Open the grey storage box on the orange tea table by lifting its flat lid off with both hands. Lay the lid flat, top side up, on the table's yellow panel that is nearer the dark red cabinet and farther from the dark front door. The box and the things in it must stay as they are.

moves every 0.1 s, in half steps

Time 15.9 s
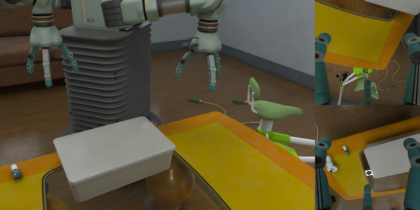C527 R417576454500600500595500470142t500418647i571541647m429541647e365523501 L539578454500600500405500530142t500582647i571459647m429459647e471530467

R499498502 L499496502
E509490
E531468
E554445
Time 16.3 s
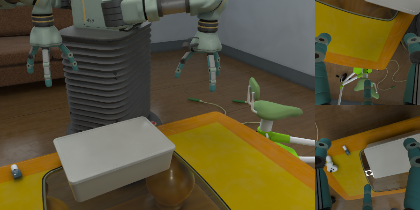C527 R417576454500600500595500470142t500418647i571541647m429541647e365523501 L539578454500600500405500530142t500582647i571459647m429459647e471530467

E564434
R499496504 E552446
hold
hold
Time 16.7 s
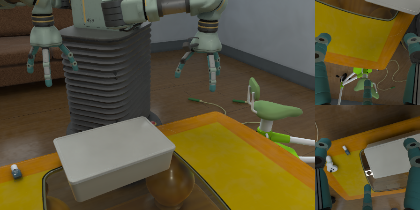C527 R417576454500600500595500470142t500418647i571541647m429541647e365523501 L539578454500600500405500530142t500582647i571459647m429459647e471530467

hold
hold
R499498502
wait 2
R500498500497496498500 L493498500
R503500499492490493500 L488500497501502503500
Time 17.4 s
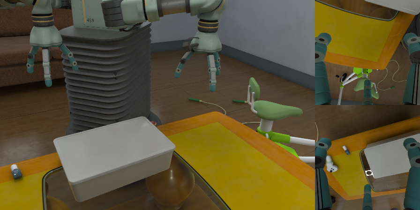C527 R417576454500600500595500470142t500418647i571541647m429541647e365523501 L539578454500600500405500530142t500582647i571459647m429459647e471530467

R507504492486482489500 L474506489503504507500
R511512486480474483500 L461512479504504512500
R514520480476470481500 L451520473505506515500
R516528477476466478500 L446528470505504515500
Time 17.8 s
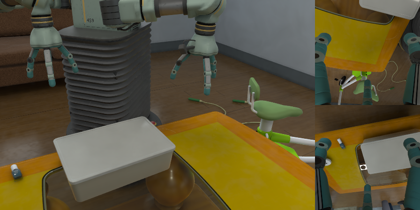C527 R419578452507599492598491482142t500418647i571541647m429541647e361527502 L534580451495600503405495532142t500582647i571459647m429459647e470529468

R517534475474464477500 L442536468505506515500
R517540475472464476500 L440542469505506515500
R518546474472464476500 L440548469505506515500
R518550474472464476500 L441552470505506515500
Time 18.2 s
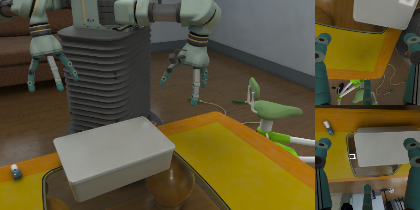C527 R422583448520596483598480500142t500418647i571541647m429541647e356536503 L526585447488599506407487534142t500582647i571459647m429459647e467529469

R518554474472464476500 L442556468505504515500
R517556475472464476500 L442560468505506515500
R517560475471464478500 L440564469505506515500
R518564474471464478500 L440568469505506515500
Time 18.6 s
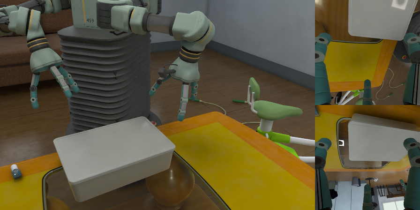C527 R425592443535590475593470522142t500418647i571541647m429541647e353549506 L517594442481598509409479536142t500582647i571459647m429459647e466532469

R518568474473464479500 L440570469505506515500
R518570474474464477500 L442572468505506515500
R517568475474464477500 L446572470505506515500
R516564477472464476500 L449568472504504516500
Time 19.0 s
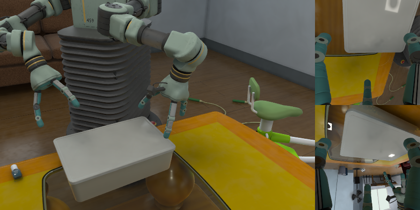C527 R429603438552580471581464547142t500418647i571541647m429541647e353561510 L507607436473595514413470538142t500582647i571459647m429459647e467537469

R511554481476468478500 L458556477503504514500
R508540486478474482500 L470540484503504511500
R502524492484484488500 L482524491
L490510497500502504500
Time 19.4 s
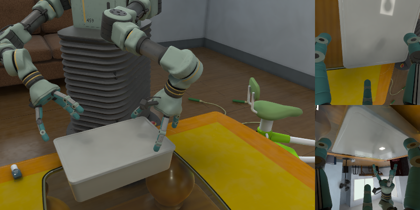C527 R431611436565571471569463562142t500418647i571541647m429541647e355570513 L501614433467593516416464539142t500582647i571459647m429459647e469541468

R500502500
hold
hold
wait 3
R500494504 L500494504
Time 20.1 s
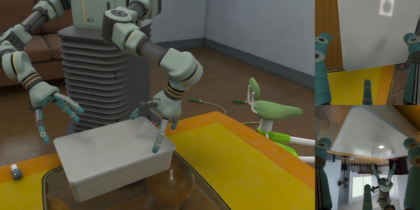C527 R431611435566569470568463564142t500418647i571541647m429541647e356571513 L501615433466593516416463540142t500582647i571459647m429459647e470541468

hold
hold
hold
hold
R501518503500498500500 L499518502
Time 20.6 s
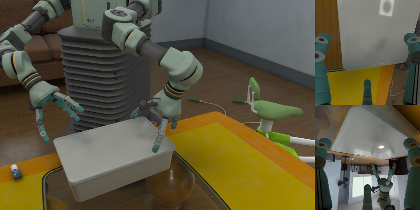C527 R431611435566569470568463564142t500418647i571541647m429541647e355571513 L501615433466593516416463540142t500582647i571459647m429459647e470541468

R501542503 L498540503500498500500
R501560503 L498558503
R503560502 L497560505
R509546501 L491546507500500500500
